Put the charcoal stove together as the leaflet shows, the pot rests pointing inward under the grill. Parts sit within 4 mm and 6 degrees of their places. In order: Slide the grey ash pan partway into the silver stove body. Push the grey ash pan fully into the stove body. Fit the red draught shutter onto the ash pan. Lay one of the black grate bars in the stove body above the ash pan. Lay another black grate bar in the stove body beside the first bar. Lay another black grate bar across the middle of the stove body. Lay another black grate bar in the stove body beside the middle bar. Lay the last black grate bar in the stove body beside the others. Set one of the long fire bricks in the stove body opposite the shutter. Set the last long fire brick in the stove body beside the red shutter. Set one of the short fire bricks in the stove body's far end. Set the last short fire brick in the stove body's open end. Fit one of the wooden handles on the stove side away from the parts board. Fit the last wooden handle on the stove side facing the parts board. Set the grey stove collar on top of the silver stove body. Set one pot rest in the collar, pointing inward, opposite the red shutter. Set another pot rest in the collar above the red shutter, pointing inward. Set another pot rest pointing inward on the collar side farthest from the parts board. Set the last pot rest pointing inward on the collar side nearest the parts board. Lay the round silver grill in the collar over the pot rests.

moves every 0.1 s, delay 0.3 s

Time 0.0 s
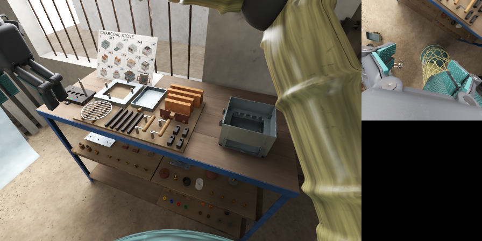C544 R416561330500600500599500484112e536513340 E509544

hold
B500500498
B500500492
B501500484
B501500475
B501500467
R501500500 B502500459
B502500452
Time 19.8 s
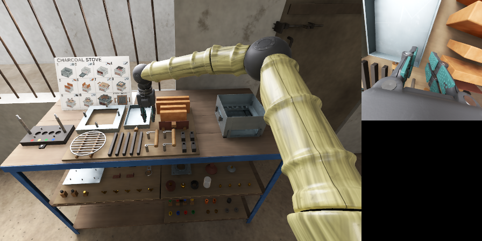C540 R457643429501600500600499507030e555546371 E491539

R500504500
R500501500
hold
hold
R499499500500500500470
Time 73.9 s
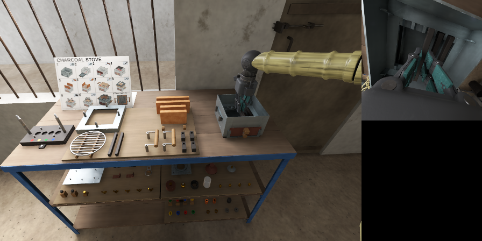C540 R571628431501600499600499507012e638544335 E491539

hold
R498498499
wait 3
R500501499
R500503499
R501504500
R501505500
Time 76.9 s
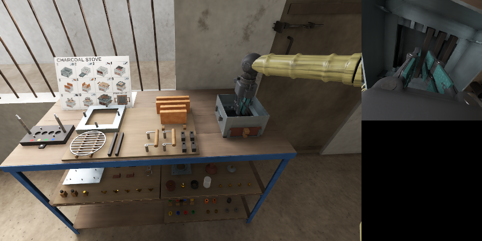C540 R571630431500600499600500506016e638545335 E491539

R448477486e479482511
R440484485e474483515
R437495483e471487518
R436503483e468489520
R437508483e466492521
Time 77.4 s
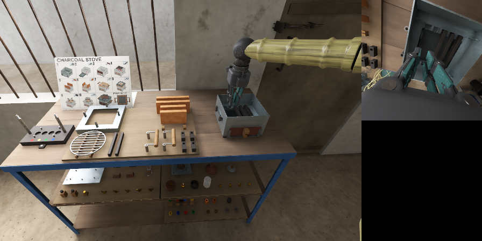C540 R556614427501600499600499506016e633537337 E491539

R437510483e464493521
R437510483e462494521
R437510483e460495521
R437511483e457497521
R437511483e454498520
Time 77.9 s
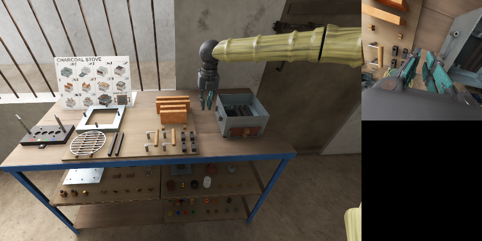C540 R522616418501600499600499506016e615531347 E491539

R437510483e453498518
R437510483e451499517
R437511483e450501515
R438511483e448503514
R438511483e447504512
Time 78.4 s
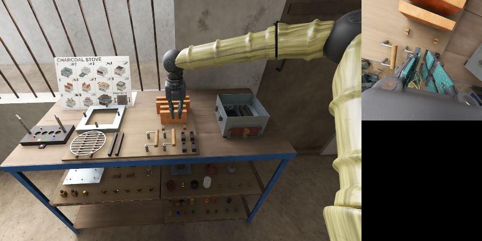C540 R485622408502600499600498506016e586529360 E491539

R437510483e445504510
R437510483e444506508
R440511483e446509506
R444511485e449509503
R454514488e457510502
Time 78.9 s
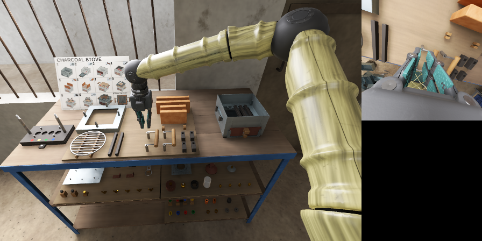C540 R452628399502600499600498506016e556531366 E491539

R468519492e469513503
R483521495e482513503
R494517498e492508502
R499510500500500500500e497504501
Re500503501
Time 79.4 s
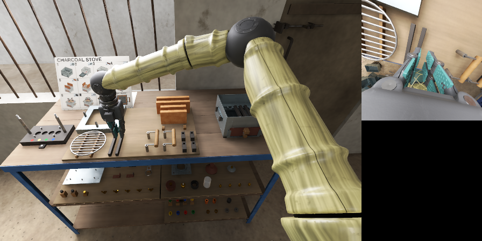C540 R428636393502600500600498506016e536536368 E491539

R500500500
hold
hold
hold
R500500500
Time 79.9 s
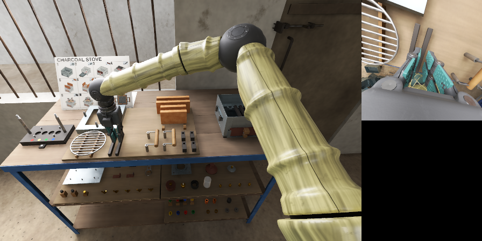C540 R427640393502600499600498506016e535538368 E491539

R501500500
R501500500
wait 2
R500505500500500500503
R500510500
R499515500
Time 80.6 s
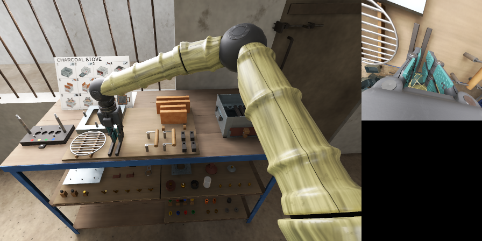C540 R427640393502600500600498506016e535538368 E491539

R499516500501500501500
R500514500e500508503
R500509500e500508503
hold
hold
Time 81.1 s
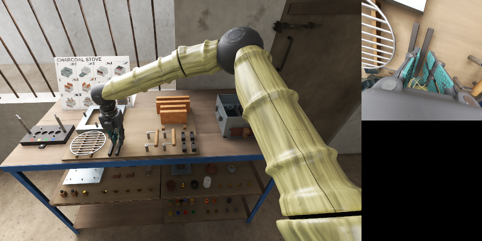C540 R427645393501600500600499506019e534540368 E491539

hold
hold
R501500500500500500481
R500500500
hold
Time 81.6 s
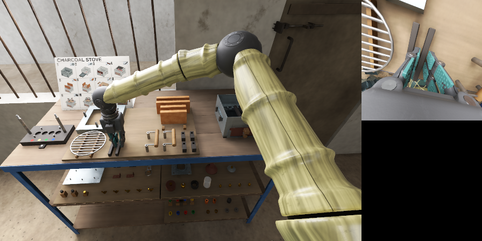C540 R427648393501600500600499506019e534542369 E491539

hold
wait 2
R500492500
R501484500
R505475501
R510470502e514486497
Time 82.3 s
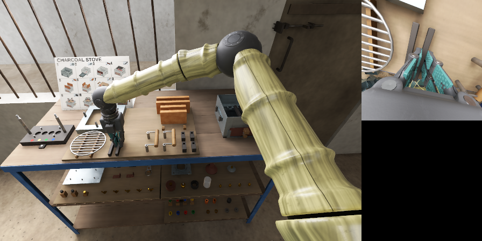C540 R427648393501600500600499506012e534541369 E491539

R520473505e523488498
R531479508e531489498
R545483513e541489497
R555483515e550489496
R560483516e554491494
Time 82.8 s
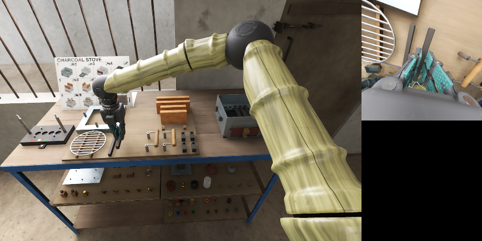C540 R432636394501600501600499506012e541535368 E491539

R561483517e554492492
R561483517e552494490
R561483517e552495488
R562484517e551497486
R562485517e549498484
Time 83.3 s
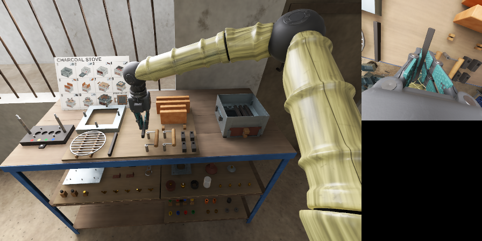C540 R463626403500600500600500506012e573529363 E491539

R562486517e547500483
R562486518e545501482
R562487518500500499500e542502482
R563488517e541504481
R563487517e540505480
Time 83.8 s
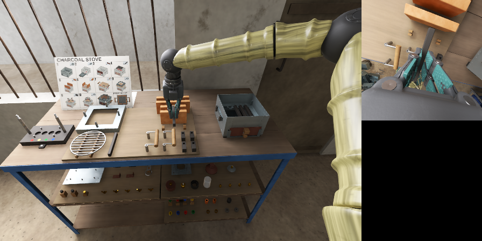C540 R496618412500600500600500506012e600529355 E491539

R563487517e537506480
R562488518e533505480
R562489518e531507481
R560494517500500499500e528510483
R558502516e524512486
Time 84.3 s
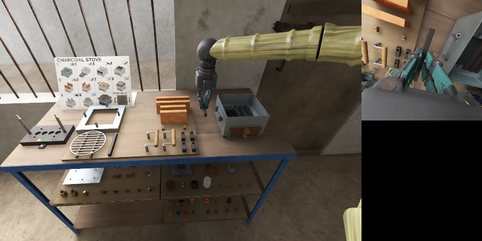C540 R530612421500600500600500506012e621532344 E491539

R549518514e519515491
R539530511e515517495
R525535507e509516499
R513531504e504513502
R504522501e501509503
